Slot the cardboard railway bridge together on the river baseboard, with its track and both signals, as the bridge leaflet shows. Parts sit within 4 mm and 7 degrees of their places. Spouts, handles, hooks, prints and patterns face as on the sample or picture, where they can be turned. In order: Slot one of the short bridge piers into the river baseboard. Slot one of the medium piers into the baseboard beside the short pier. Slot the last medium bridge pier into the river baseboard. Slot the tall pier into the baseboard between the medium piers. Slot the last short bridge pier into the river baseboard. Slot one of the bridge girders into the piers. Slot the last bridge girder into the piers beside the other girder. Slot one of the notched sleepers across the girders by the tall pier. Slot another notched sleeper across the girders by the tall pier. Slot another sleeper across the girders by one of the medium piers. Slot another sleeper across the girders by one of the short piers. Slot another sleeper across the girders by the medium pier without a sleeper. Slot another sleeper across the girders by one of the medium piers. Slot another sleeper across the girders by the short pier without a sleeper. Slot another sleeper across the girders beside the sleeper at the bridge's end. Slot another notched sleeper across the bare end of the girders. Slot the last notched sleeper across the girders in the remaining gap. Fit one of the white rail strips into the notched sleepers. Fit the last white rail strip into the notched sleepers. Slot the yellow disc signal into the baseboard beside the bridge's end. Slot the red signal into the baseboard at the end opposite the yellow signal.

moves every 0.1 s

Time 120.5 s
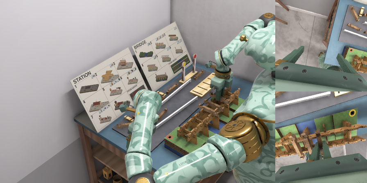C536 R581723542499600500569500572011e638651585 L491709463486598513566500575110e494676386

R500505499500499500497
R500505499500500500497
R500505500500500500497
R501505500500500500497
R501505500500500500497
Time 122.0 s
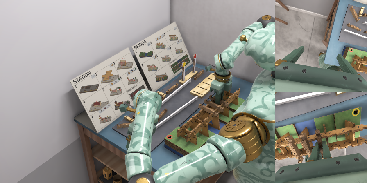C536 R581727542499600500568500573011e637653585 L491709462486598513566500575110e494676386

hold
hold
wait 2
R501502500
R501501500500500500514
hold
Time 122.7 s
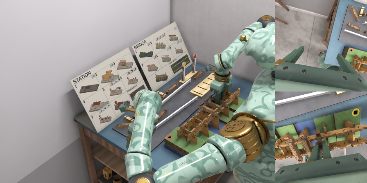C536 R581727542499600500568500573017e637654585 L491709463486598513566500575110e494676386

hold
R500499499
hold
R500499500
hold
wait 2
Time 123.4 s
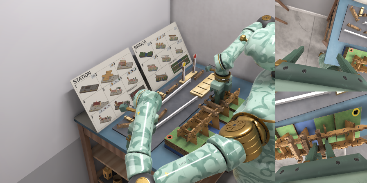C536 R581727542499600500568500573025e637654585 L491709463485598513566500575110e494676386

R500493500
R499486501
R494479508501500501500
R486477518502500502540
R476485531503499503540
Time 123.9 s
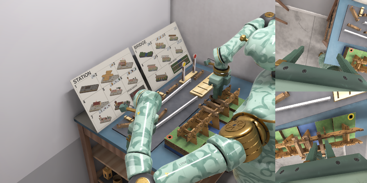C536 R578719546498600502568500573031e638649584 L491709463485598513566500575110e494676386

R469496539503499504540
R467505543504499504540
R467509544505500505539
R467512543505500506500
R467514543505499506500
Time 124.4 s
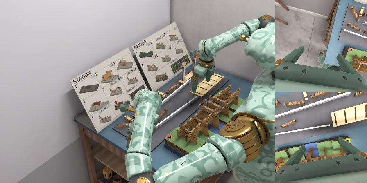C536 R562721568491599508568500574110e636654585 L491709463485598513566500575110e494676386

R467516543506499506500
R467517542506499506500
R467519541505499507500
R468521541505499507500
R468522540505499506500
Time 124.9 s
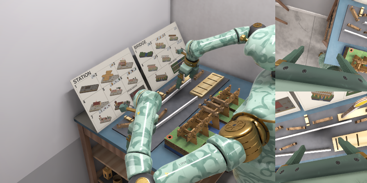C536 R546730592481597517566500575110e627663584 L491709463485598513566500575110e494676386

R470524539505500505500
R474525533504500505500e478518492
R479525527504499504500
R487521517
R494517507502500502500
